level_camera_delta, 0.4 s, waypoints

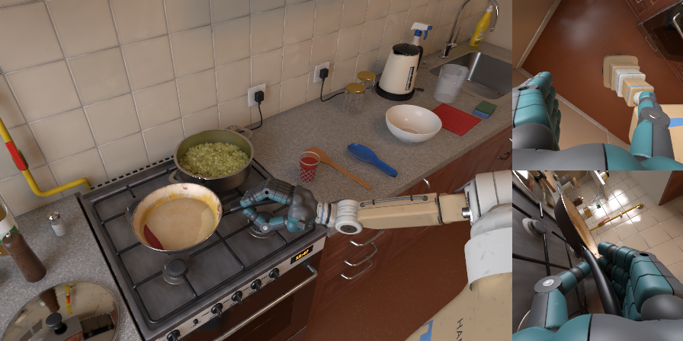R -10 743 699, -98 -2 19, 10 -89 45, 11, tips 0 -26 179, 43 11 183, 14 11 183, -14 11 183, -43 11 183. L -23 419 -198, 0 100 0, 18 0 98, 156, tips 0 97 180, 43 -93 183, 14 -93 183, -14 -93 183, -43 -93 183. Camera 913, 0 67 74, 100 0 0

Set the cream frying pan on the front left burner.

R506532421499514506489t500526490i500489495m500489495r500489495l500489495 L500500499
